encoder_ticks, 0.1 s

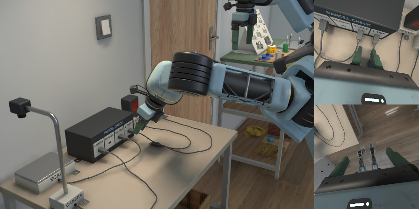R joints 155 26 -92 97 -55 100 -106, 423 -88 329, 0 0 -100, 0 -100 0, 110. L joints -33 131 45 106 72 -50 72, 603 319 75, 51 7 -86, 14 -99 1, 26. Torso joints 397. Base. Camera -157 1154 628, 58 -72 -38, -78 -62 -2
3809,2340,1004,3147,1426,3185,840,110,1678,3543,2560,3249,2866,1477,2870,26,397,0,0,2048

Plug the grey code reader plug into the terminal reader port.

3809,2340,1004,3148,1426,3184,840,110,1679,3572,2572,3322,2827,1425,3001,26,397,0,0,2048
